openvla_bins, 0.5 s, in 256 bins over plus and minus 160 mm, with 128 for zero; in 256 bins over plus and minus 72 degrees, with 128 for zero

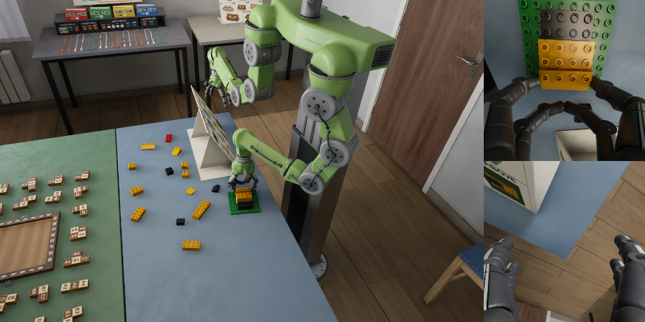R -132 -341 1868, -2 76 65, -74 -45 50, 126, tips 18 -74 147, 18 74 147, -18 74 147, -18 -74 147. L 2 107 1455, -2 76 65, -99 8 -13, 57, tips 18 37 146, 18 -36 146, -18 -6 140, -18 6 140. Base. Camera 1074, 2 -76 -65

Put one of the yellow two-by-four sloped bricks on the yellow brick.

128 128 128 128 128 128 255 128 128 128 128 128 128 128 128 128 128 128 128 128 130 129 128 128 128 85 128 128 128 128 128 128 128 128 128 128 128 128 128 128 128
